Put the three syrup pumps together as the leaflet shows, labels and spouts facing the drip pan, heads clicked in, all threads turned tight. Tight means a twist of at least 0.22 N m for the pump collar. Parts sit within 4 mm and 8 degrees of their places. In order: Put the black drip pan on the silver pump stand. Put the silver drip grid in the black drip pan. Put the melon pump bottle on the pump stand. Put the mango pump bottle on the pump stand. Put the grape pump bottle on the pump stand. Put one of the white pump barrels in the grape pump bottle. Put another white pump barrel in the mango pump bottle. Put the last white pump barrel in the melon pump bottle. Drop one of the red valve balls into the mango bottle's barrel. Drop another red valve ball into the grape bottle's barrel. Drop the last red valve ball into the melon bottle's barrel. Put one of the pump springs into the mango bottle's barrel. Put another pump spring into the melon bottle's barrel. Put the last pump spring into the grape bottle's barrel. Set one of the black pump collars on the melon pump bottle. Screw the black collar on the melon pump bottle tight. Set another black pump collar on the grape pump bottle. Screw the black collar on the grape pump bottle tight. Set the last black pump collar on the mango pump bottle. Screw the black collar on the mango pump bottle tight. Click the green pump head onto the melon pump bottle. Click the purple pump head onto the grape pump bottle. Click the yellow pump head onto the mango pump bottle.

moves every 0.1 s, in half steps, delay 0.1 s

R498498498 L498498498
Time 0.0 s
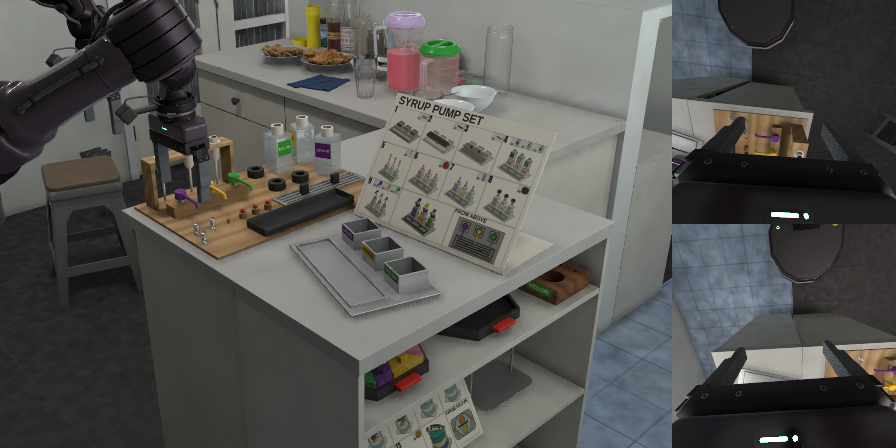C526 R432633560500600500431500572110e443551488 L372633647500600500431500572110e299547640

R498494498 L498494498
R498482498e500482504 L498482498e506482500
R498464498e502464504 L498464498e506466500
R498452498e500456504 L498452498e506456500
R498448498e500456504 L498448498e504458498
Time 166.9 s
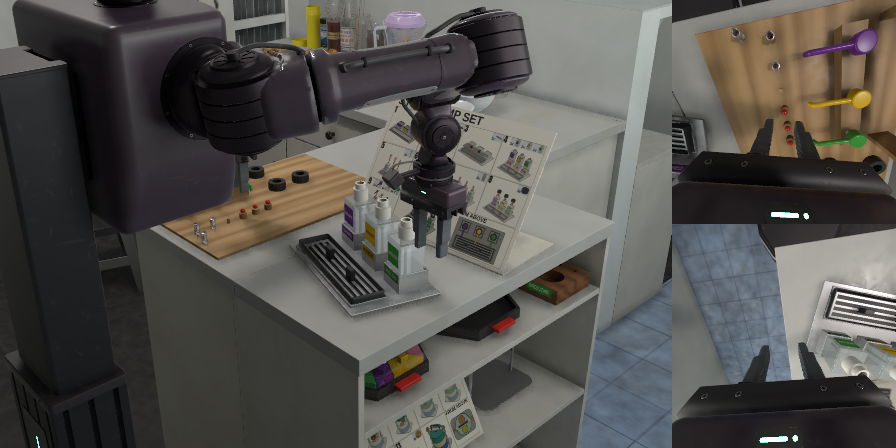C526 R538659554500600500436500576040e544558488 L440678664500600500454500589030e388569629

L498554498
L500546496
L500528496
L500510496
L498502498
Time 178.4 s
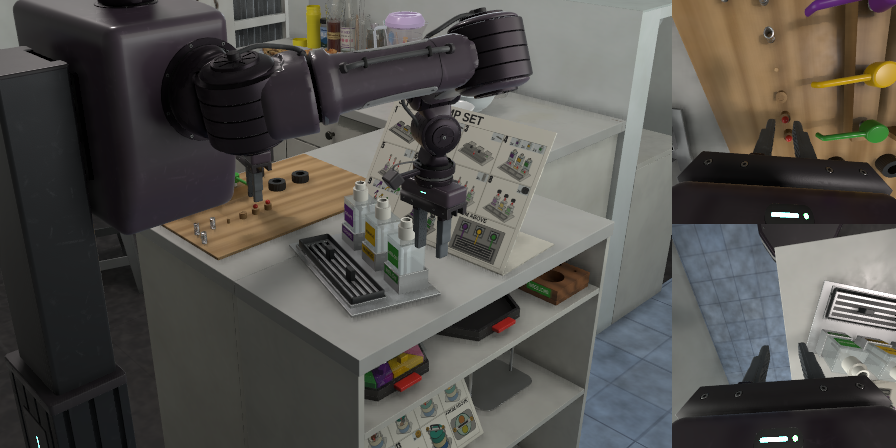C526 R538660555500600500436500576040e544558488 L447687670500600500454500589030e401576628

L498510496
L498502496
L498502496
hold
L500498498
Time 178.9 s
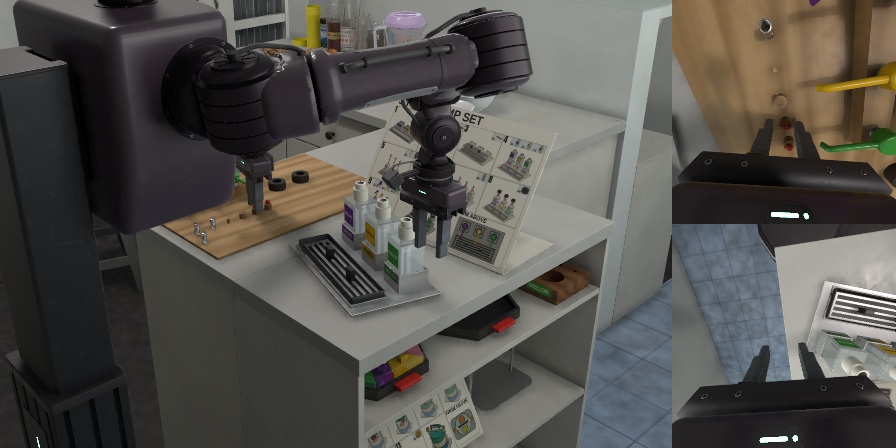C526 R537659555500600500436500576040e544558488 L447691670500600500454500589030e402577628

hold
hold
L498496496500500500470
hold
hold
hold
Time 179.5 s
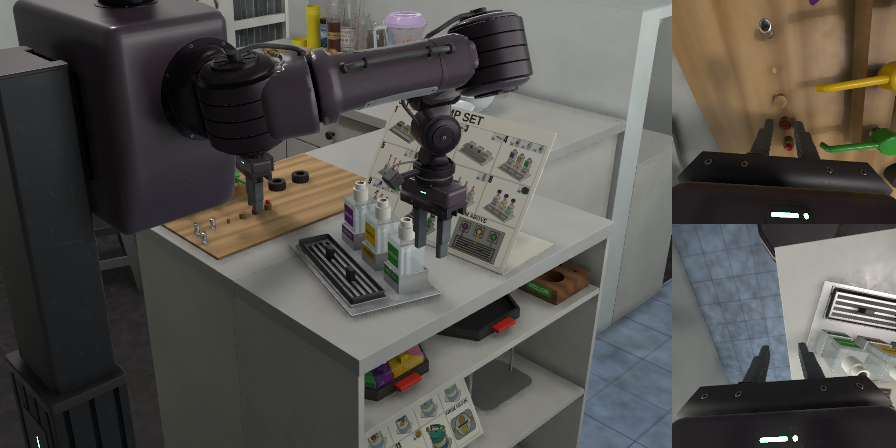C526 R537659555500600500436500576040e544558488 L447691670500600500454500589016e402577628

hold
hold
hold
L500490496
L500478496
L504460494
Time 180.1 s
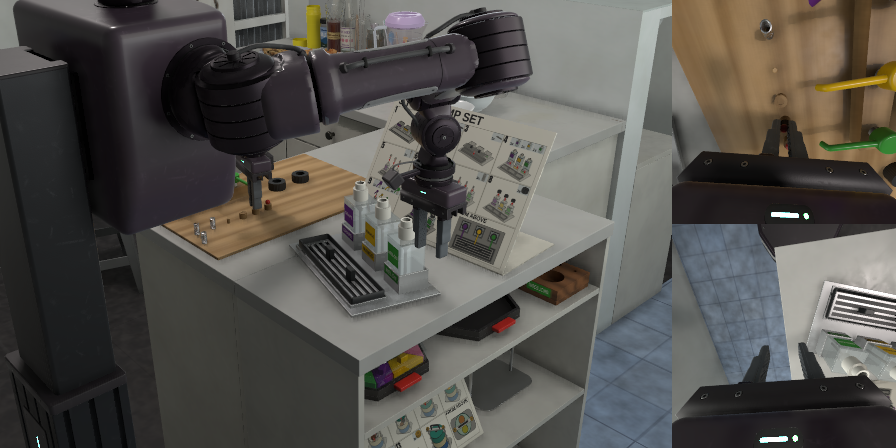C526 R538660555500600500436500576040e544558488 L447689670500600500454500589010e401576628

L514448488
L532442477
L551440465
L573444451500502500500
L589450442
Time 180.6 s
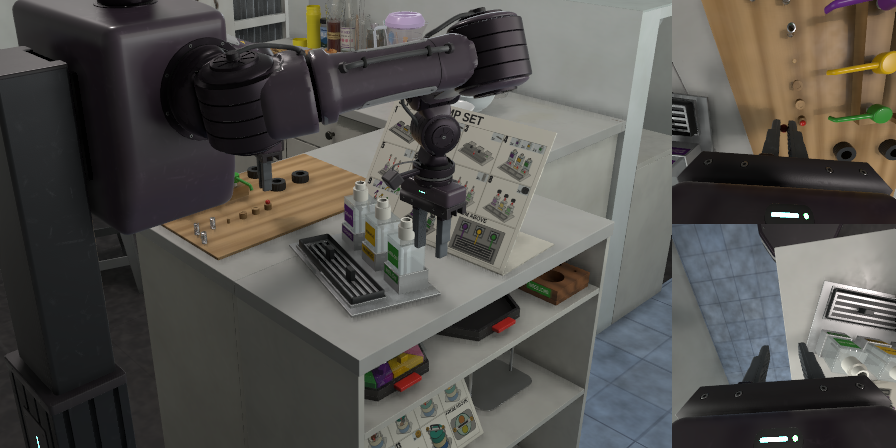C526 R537659555500600500436500576040e544558488 L458674663500600500454500589010e401569629

L595454438500502502500
Re500502504 L597452438e574484488
L597454438500502500500e578480484
L595454436e578484480
L595454438500502500500e581488474
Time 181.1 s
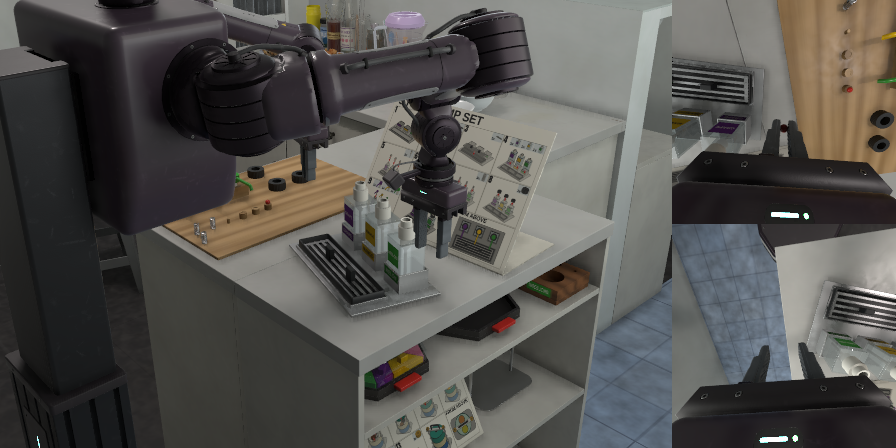C526 R538659554500600500436500576040e544558488 L485662647500600500455500589010e419564625

L593456440500504500500e585490466
L583460444e579492462
L573464451e573492459
L549476467e555494467
L528484481e534490477
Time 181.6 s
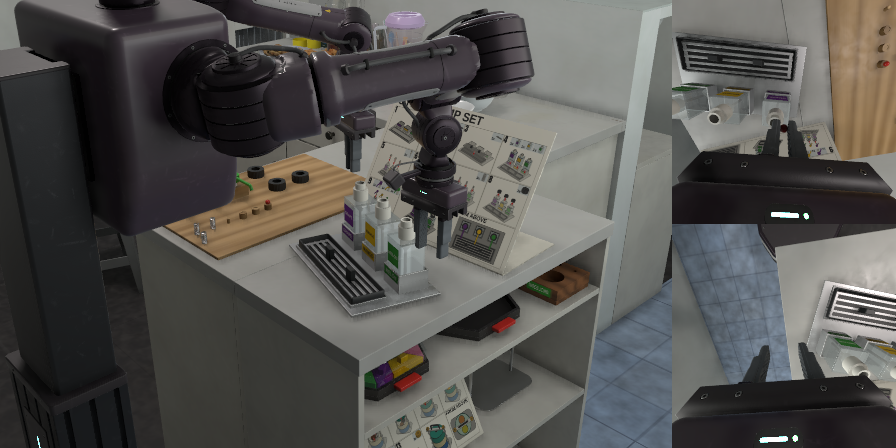C526 R538659554500600500436500576040e544558488 L506652633500600500457500590010e437561616

L510492490e522498484
L502496496
hold
L496500498
L496498498
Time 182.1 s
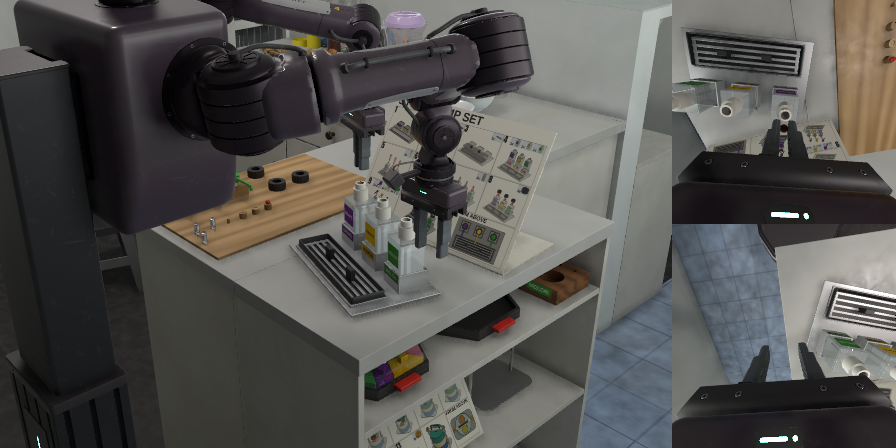C526 R538660554500600500436500576040e544558488 L508651632500600500457500590010e439560615

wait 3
L494500500
L492500500
hold
hold
L496504498
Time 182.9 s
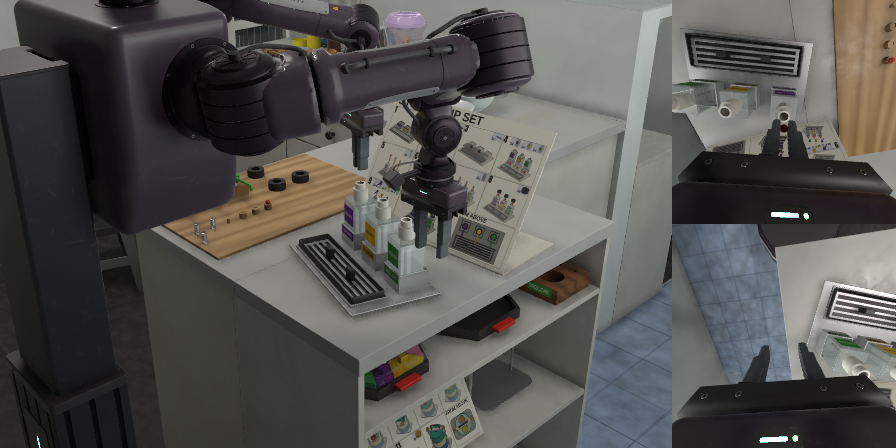C526 R538660554500600500436500576040e544558488 L508651633500600500457500590010e438560615

L494510498
L490516498
L490518498
L492518498
L494516498
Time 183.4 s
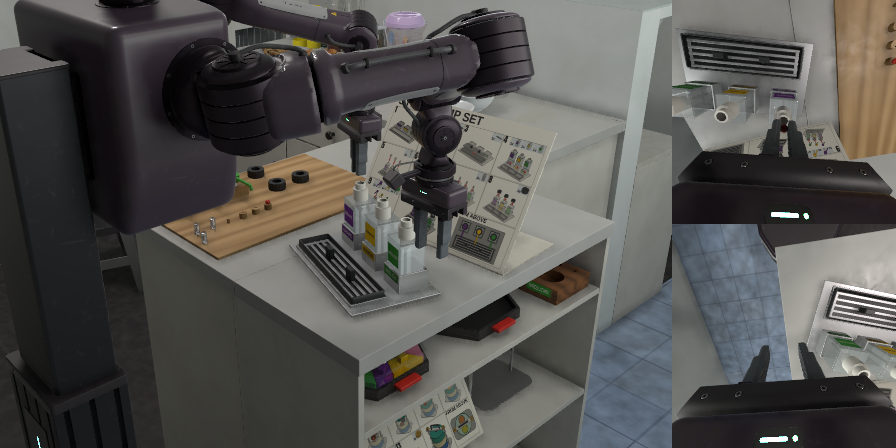C526 R538660554500600500436500576040e544558488 L507655632500600500457500590010e438563616

L496514498
L496512498
L496508498
L496504498
L498502498
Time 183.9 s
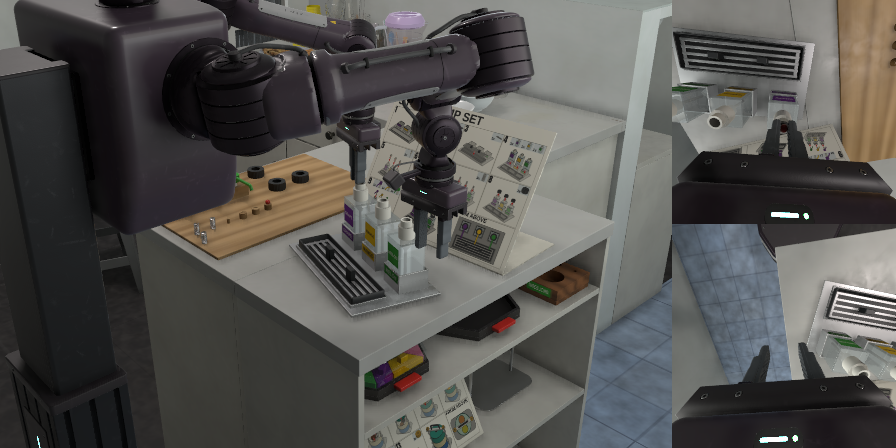C526 R538660554500600500436500576040e544558488 L506659632500600500457500590010e438564616

hold
hold
L496498498
L496498498500500500514
hold
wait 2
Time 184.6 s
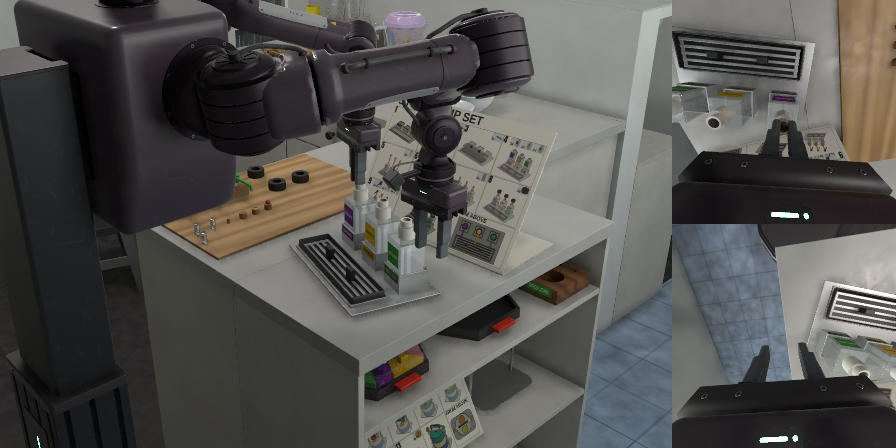C526 R538660554500600500436500576040e544558488 L506659632500600500457500590010e438565616

hold
hold
hold
L496490498
L496480500
